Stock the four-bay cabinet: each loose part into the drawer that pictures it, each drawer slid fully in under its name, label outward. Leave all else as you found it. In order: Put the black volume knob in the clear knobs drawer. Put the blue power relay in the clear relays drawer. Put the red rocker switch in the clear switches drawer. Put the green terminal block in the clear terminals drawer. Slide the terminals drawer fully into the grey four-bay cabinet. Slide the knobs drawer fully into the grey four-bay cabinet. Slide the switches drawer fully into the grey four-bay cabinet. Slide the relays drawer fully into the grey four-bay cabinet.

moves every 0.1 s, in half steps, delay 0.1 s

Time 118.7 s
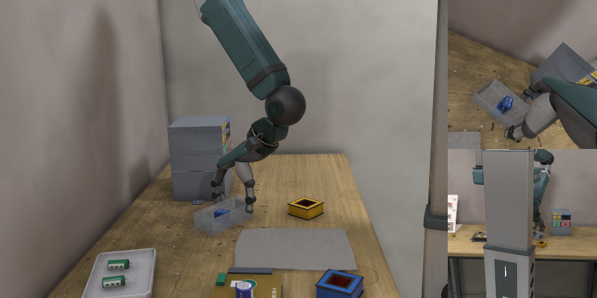C514 R499587486494600493428500569065t515507625i521588626m504587626e490459499

Rm500495500
Rt500503500i500497500m500495500
Rt500503500m500495500
Rt500503500m500495500
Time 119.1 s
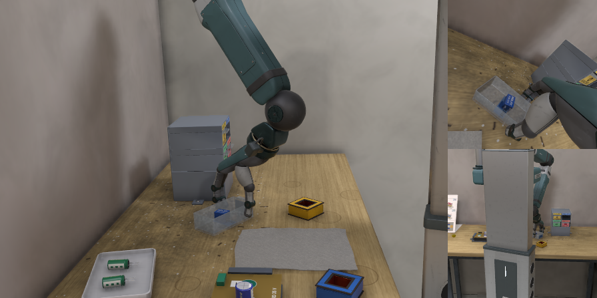C514 R499588486494600493428500569058t515510625i521586626m504581626e490459499

Rt500503500i500497500m500495500
Rt500498500m500500499
Ri500497500
Ri501496500
hold
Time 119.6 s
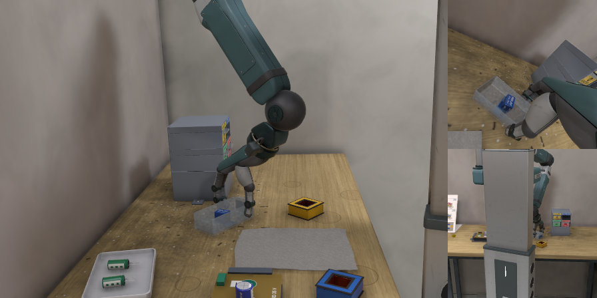C514 R499588486494600493428500569057t515509625i521582626m504580625e490459499

Ri500495500
Ri500494500
Ri500497500
R500502502498504502500t500503499i500499499
